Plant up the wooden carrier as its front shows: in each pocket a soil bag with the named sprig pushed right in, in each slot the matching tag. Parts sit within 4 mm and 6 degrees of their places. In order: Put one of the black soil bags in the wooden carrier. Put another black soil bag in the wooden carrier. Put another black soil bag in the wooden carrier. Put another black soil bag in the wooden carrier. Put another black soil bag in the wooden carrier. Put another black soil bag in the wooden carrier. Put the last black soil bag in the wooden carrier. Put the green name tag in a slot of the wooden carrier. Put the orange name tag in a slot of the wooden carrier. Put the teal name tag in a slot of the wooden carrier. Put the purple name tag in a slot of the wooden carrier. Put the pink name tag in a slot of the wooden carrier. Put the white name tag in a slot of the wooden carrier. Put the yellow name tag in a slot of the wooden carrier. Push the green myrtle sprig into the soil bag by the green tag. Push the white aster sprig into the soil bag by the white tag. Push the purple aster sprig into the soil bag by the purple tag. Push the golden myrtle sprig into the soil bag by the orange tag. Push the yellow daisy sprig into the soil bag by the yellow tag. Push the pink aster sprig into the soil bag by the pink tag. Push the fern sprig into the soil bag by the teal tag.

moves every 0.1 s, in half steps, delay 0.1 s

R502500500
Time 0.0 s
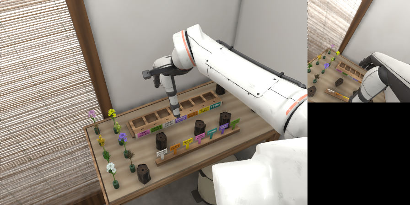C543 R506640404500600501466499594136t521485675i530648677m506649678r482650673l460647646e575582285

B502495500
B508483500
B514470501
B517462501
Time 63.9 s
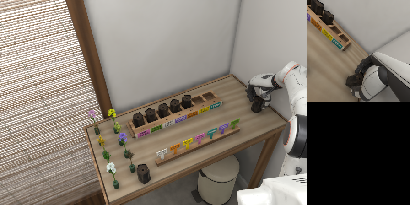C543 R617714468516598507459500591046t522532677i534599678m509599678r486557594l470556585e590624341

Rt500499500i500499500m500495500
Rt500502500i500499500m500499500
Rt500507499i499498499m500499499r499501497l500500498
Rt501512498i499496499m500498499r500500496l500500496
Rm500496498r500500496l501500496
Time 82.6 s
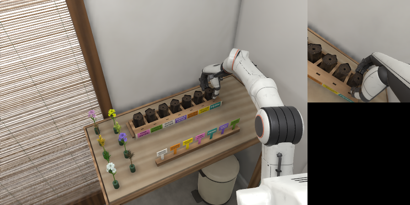C543 R561710488500600500459500591056t522528677i534605678m509604678r486558590l469556581e580630357

R506418481r500500503l501500502
R515424457t500506500i500495500m500494500r500500503l500499502
R526448429t500511500i500490500m500488500
R533474405500500500500t499512500i500488500m500487500
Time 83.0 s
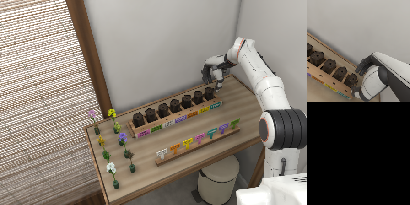C543 R563695482500600500459500591048t522532677i534601678m509601678r486557593l469555584e580627352

R536490397t499511500i500488500m500487500
R536498397500500502500t500510500i500490500m500494500
R538500398t500504500i500495500m500495500
R538500398i500499500m500499500
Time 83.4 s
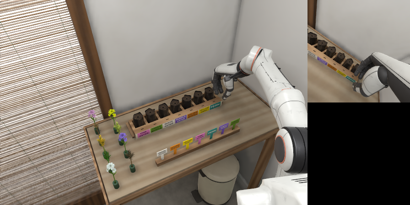C543 R571692460499600502459497591019t521546677i534586678m509587678r486557594l469555585e581620331

R536502397498500500500t500503499i500498500m500496499r500500499l501501499
R533508403t500502500i500499500m500499500r500499500l501500500
R529520419498498500500t500503499i500498499m500498499r500500499
R521532442t500501500i500499500m500501500r500500501
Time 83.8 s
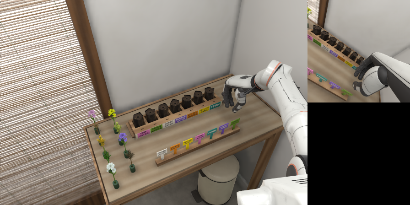C543 R578693440498600504460496591015t521548677i534585678m509584678r486557594l470555584e579618310

R512538467i500500501
R506530487t500499500i500501500
hold
hold
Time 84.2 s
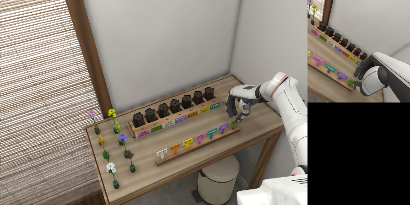C543 R580700433498600503459497591015t521549676i534584678m509584678r486557594l470555585e578619304

hold
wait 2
R500500500
R500502500
hold
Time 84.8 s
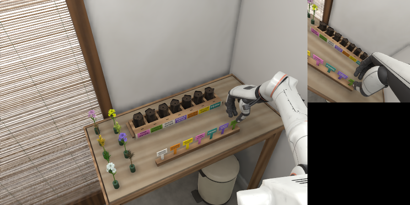C543 R580700433499600502459498591015t521548676i534585678m509584678r486557594l470555585e578619304

hold
hold
R504514502
R506528503
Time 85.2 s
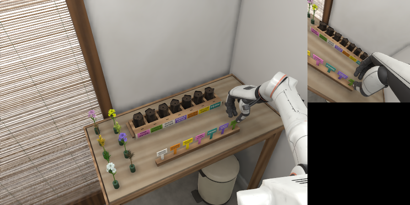C543 R580700433499600502459498591015t521548676i534585678m509584678r486557594l470555585e578619305

R504532500
R502524500502500498500
R500514500
hold
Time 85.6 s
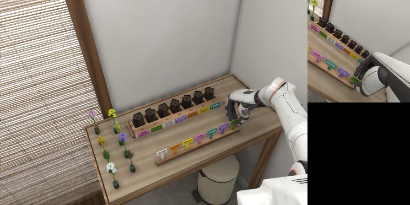C543 R581707434499600502459498591015t521548676i534585678m509584678r486557594l470555585e578618306

hold
Rt500502500i500498500m500497500
Rt500504500i500496500m500495500
Rm500495500
Rt500503500i500496500m500495500
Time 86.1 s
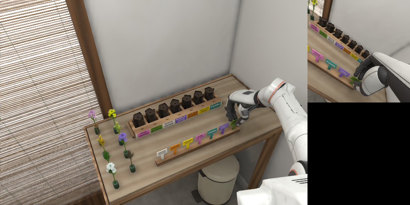C543 R581707434500600503459497591011t522550676i534583678m509582678r486557594l470555585e578618306

Rt500503500i500496500m500495500
Rt500503500i500496500m500495500
Rt500503500i500496500
Rt500503500i500495500
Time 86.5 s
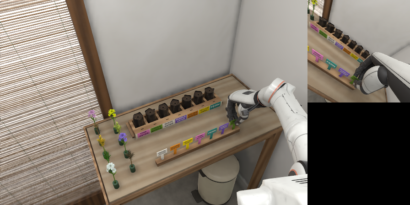C543 R581707434499600503459497591002t522554676i534578678m509575678r486557594l470555585e578618306

Rt500502499i499500499r500500499
Rt500506498i499499499m499496498r500500497l500501498
Rt501510497i499498499m499494497r500500496l501500496
Ri499496499r500500496l501501496
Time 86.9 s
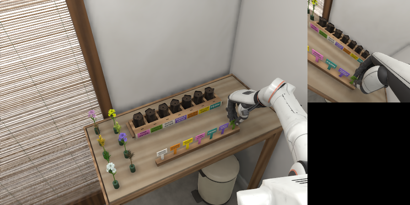C543 R581707434499600503459497591000t522555676i533577678m509574678r486557593l470555584e578618306

Rt501510497i499495498r500500496l501501496
Rm500494497r500500496l501501496
Rr500500496
Rr500501496l500501497
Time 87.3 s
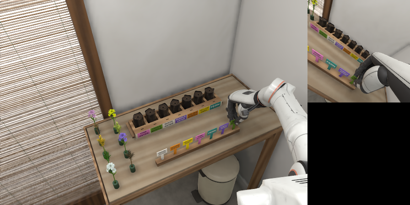C543 R581707434499600503459497591000t522556676i533576678m509574678r486557587l470557578e578618306

Rr499501496l500501497
R500496498
R500474500r499501497l500501497
R496450502
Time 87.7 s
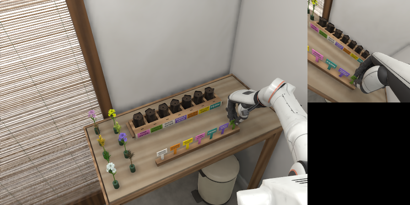C543 R581707434499600503459497591000t522556676i533576677m510573678r486558583l470558575e578618306

R470446503
R437458505500498500500r500502499l500501499
R411476506
R398488509502496502500
